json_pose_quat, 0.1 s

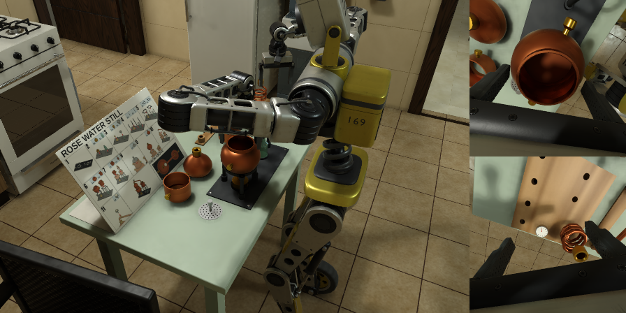R 300 -380 173, 0 0 -100, 85 52 0, 108. L 267 76 190, 0 0 -100, -99 -13 0, 110. Base. Camera -114 1033 945, 30 -72 -62, -92 -39 0
{"right": {"position": [0.300, -0.380, 0.173], "rotation": [0.002, 0.490, 0.872, 0.002], "gripper": 0.108}, "left": {"position": [0.267, 0.076, 0.190], "rotation": [0.002, 0.752, -0.659, 0.000], "gripper": 0.110}, "base": [0.000, 0.000, 0.000]}

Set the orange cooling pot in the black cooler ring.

{"left": {"position": [0.267, 0.076, 0.192]}}
